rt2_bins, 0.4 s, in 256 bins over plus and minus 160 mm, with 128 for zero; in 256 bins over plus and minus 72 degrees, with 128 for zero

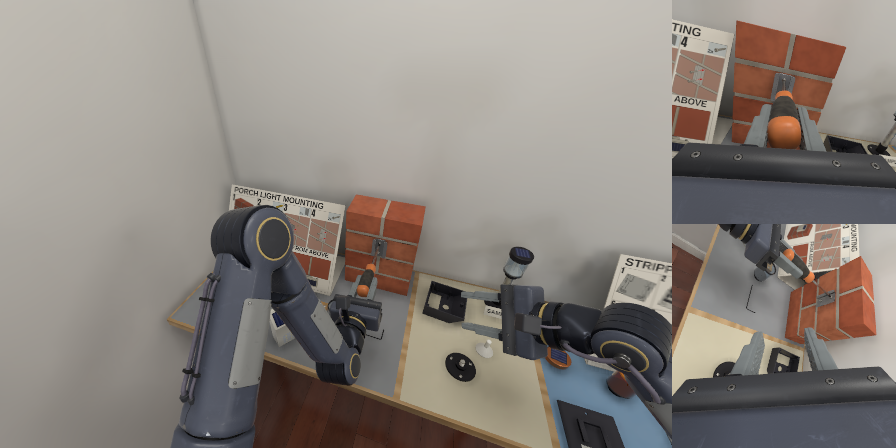R 467 -101 285, 42 70 -58, 68 19 71, 48. L 549 120 200, 100 0 0, 0 -99 12, 29. Base. Camera 54 28 748, 76 27 -59, 33 -94 0

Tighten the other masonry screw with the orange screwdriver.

0 128 136 127 128 128 128 145 128 128 128 125 128 128 255 128 128 128
